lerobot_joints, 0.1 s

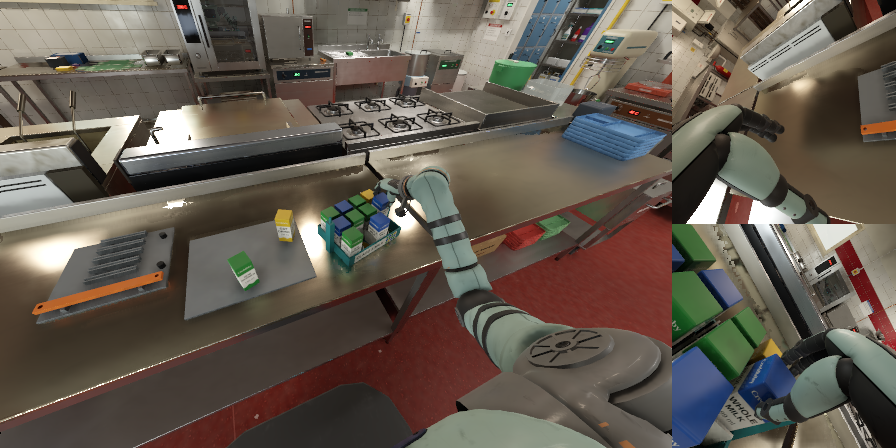R joints 25 31 14 99 58 -85 8, 563 -390 123, 29 -12 -95, 93 25 25, 39, tips 13 17 107, 19 69 107, 2 70 109. L joints 130 113 -113 110 -133 95 -148, 420 504 335, 0 0 -100, -77 -64 0, 81, tips 13 10 103, 18 -89 104, 3 -90 105. Torso joints 296. Base. Head -22 41. Camera 109 -31 568, 65 -28 -71, -37 -93 3
{"right_j1.pos": 25.0, "right_j2.pos": 31.3, "right_j3.pos": 13.6, "right_j4.pos": 99.0, "right_j5.pos": 58.1, "right_j6.pos": -85.3, "right_j7.pos": 7.7, "right_grip.pos": 49, "right_thumb_x.pos": 12.9, "right_thumb_y.pos": 17.5, "right_thumb_z.pos": 106.5, "right_index_x.pos": 19.1, "right_index_y.pos": 69.3, "right_index_z.pos": 107.0, "right_middle_x.pos": 1.7, "right_middle_y.pos": 69.6, "right_middle_z.pos": 108.8, "left_j1.pos": 130.0, "left_j2.pos": 112.6, "left_j3.pos": -112.6, "left_j4.pos": 110.5, "left_j5.pos": -132.6, "left_j6.pos": 94.9, "left_j7.pos": -147.7, "left_grip.pos": 100, "left_thumb_x.pos": 12.7, "left_thumb_y.pos": 10.3, "left_thumb_z.pos": 103.3, "left_index_x.pos": 17.8, "left_index_y.pos": -89.0, "left_index_z.pos": 104.3, "left_middle_x.pos": 3.4, "left_middle_y.pos": -89.5, "left_middle_z.pos": 105.2, "t1.pos": 296.3, "forward.pos": 0.0, "left.pos": 0.0, "turn_left.pos": 0.0, "pan.pos": -22.0, "tilt.pos": 41.0}

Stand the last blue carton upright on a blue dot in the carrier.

{"right_j1.pos": 23.8, "right_j2.pos": 30.5, "right_j3.pos": 13.2, "right_j4.pos": 98.1, "right_j5.pos": 56.6, "right_j6.pos": -82.3, "right_j7.pos": 5.8, "right_grip.pos": 30, "right_thumb_x.pos": 12.9, "right_thumb_y.pos": 31.0, "right_thumb_z.pos": 104.2, "right_index_x.pos": 18.8, "right_index_y.pos": 62.5, "right_index_z.pos": 106.4, "right_middle_x.pos": 2.0, "right_middle_y.pos": 63.1, "right_middle_z.pos": 108.0, "left_j1.pos": 130.0, "left_j2.pos": 112.7, "left_j3.pos": -112.6, "left_j4.pos": 110.5, "left_j5.pos": -132.6, "left_j6.pos": 94.9, "left_j7.pos": -147.7, "left_grip.pos": 100, "left_thumb_x.pos": 12.7, "left_thumb_y.pos": 10.3, "left_thumb_z.pos": 103.3, "left_index_x.pos": 17.8, "left_index_y.pos": -89.0, "left_index_z.pos": 104.3, "left_middle_x.pos": 3.4, "left_middle_y.pos": -89.5, "left_middle_z.pos": 105.2, "t1.pos": 296.4, "forward.pos": 0.0, "left.pos": -0.1, "turn_left.pos": 0.0, "pan.pos": -21.8, "tilt.pos": 41.0}
